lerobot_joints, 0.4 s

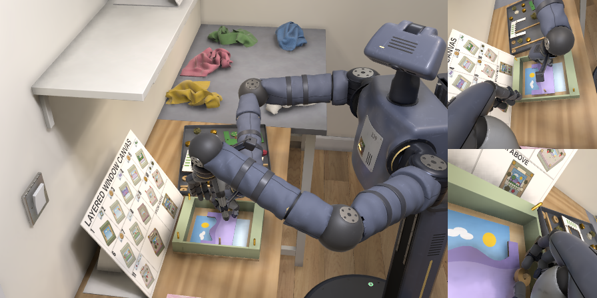R joints 87 14 -109 96 61 -100 129, 513 -82 32, -10 -9 -99, 70 -72 0, 9, tips 17 29 107, 18 63 108, 6 44 66, -10 41 60, -21 40 54. L joints 100 36 -77 71 113 -96 -35, 561 187 311, -17 20 -97, -19 95 23, 96, tips 15 12 123, 21 -106 124, 4 -106 125, -13 -107 122, -28 -104 102. Torso joints 659. Base. Camera 653 1139 1165, -9 -81 -59, -99 13 -2
{"right_j1.pos": 86.7, "right_j2.pos": 13.9, "right_j3.pos": -109.3, "right_j4.pos": 95.6, "right_j5.pos": 60.7, "right_j6.pos": -99.6, "right_j7.pos": 128.5, "right_grip.pos": 10, "right_thumb_x.pos": 17.5, "right_thumb_y.pos": 29.2, "right_thumb_z.pos": 107.0, "right_index_x.pos": 18.0, "right_index_y.pos": 62.8, "right_index_z.pos": 107.7, "right_middle_x.pos": 6.3, "right_middle_y.pos": 44.5, "right_middle_z.pos": 66.4, "right_ring_x.pos": -9.7, "right_ring_y.pos": 41.1, "right_ring_z.pos": 59.6, "right_little_x.pos": -21.3, "right_little_y.pos": 40.2, "right_little_z.pos": 54.0, "left_j1.pos": 100.4, "left_j2.pos": 36.4, "left_j3.pos": -77.5, "left_j4.pos": 71.1, "left_j5.pos": 112.5, "left_j6.pos": -95.9, "left_j7.pos": -34.9, "left_grip.pos": 100, "left_thumb_x.pos": 15.0, "left_thumb_y.pos": 12.0, "left_thumb_z.pos": 123.1, "left_index_x.pos": 21.1, "left_index_y.pos": -105.7, "left_index_z.pos": 124.2, "left_middle_x.pos": 4.0, "left_middle_y.pos": -106.2, "left_middle_z.pos": 125.3, "left_ring_x.pos": -12.6, "left_ring_y.pos": -106.9, "left_ring_z.pos": 121.5, "left_little_x.pos": -28.2, "left_little_y.pos": -104.4, "left_little_z.pos": 102.2, "t1.pos": 659.1, "forward.pos": 0.0, "left.pos": 0.0, "turn_left.pos": 0.0}

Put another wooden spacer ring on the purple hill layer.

{"right_j1.pos": 85.3, "right_j2.pos": 13.5, "right_j3.pos": -110.0, "right_j4.pos": 94.6, "right_j5.pos": 59.5, "right_j6.pos": -98.7, "right_j7.pos": 128.7, "right_grip.pos": 6, "right_thumb_x.pos": 17.5, "right_thumb_y.pos": 30.8, "right_thumb_z.pos": 106.0, "right_index_x.pos": 18.6, "right_index_y.pos": 59.4, "right_index_z.pos": 106.2, "right_middle_x.pos": 6.3, "right_middle_y.pos": 44.5, "right_middle_z.pos": 66.4, "right_ring_x.pos": -9.8, "right_ring_y.pos": 41.3, "right_ring_z.pos": 59.3, "right_little_x.pos": -20.9, "right_little_y.pos": 39.7, "right_little_z.pos": 54.3, "left_j1.pos": 100.4, "left_j2.pos": 36.4, "left_j3.pos": -77.5, "left_j4.pos": 71.1, "left_j5.pos": 112.5, "left_j6.pos": -95.9, "left_j7.pos": -35.0, "left_grip.pos": 100, "left_thumb_x.pos": 15.0, "left_thumb_y.pos": 12.0, "left_thumb_z.pos": 123.1, "left_index_x.pos": 21.1, "left_index_y.pos": -105.6, "left_index_z.pos": 124.2, "left_middle_x.pos": 4.0, "left_middle_y.pos": -106.2, "left_middle_z.pos": 125.3, "left_ring_x.pos": -12.6, "left_ring_y.pos": -106.9, "left_ring_z.pos": 121.5, "left_little_x.pos": -28.2, "left_little_y.pos": -104.4, "left_little_z.pos": 102.2, "t1.pos": 659.1, "forward.pos": 0.0, "left.pos": 0.0, "turn_left.pos": 0.0}
